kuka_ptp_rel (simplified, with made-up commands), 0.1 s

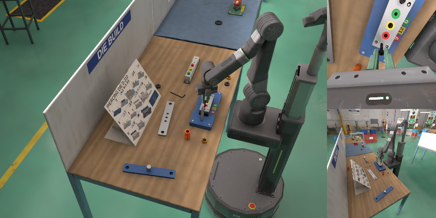R joints -30 9 120 -1 50 -89, 324 74 136, 1 0 -100, -88 -48 0, 12. Torso joints 475. Base. Camera 82 1444 1493, 24 -65 -72, -95 -32 -2

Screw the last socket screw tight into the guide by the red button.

GRIP(0.0)
